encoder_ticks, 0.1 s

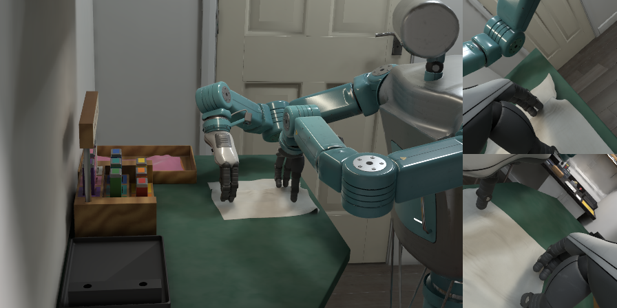R joints 80 25 -45 85 84 -88 -41, 583 -92 825, 0 0 -100, 3 100 0, 35, tips 16 20 123, 21 72 125, 4 67 125. L joints 98 15 -81 106 84 -62 -2, 435 -89 827, 0 0 -100, 3 100 0, 74, tips 15 -2 126, 21 -92 127, 4 -90 127. Torso joints 133. Base. Camera 945 1324 1416, -24 -92 -32, -97 24 4
2953,2334,1534,3011,3006,1041,1586,35,16,20,123,21,72,125,4,67,125,3168,2218,1126,3256,3008,1347,2022,74,15,-2,126,21,-92,127,4,-90,127,133,0,0,2048

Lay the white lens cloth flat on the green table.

2957,2334,1536,3010,3009,1037,1588,64,15,4,124,21,89,125,4,86,126,3172,2218,1129,3257,3012,1342,2025,88,15,4,124,21,-99,126,4,-98,126,133,0,0,2048
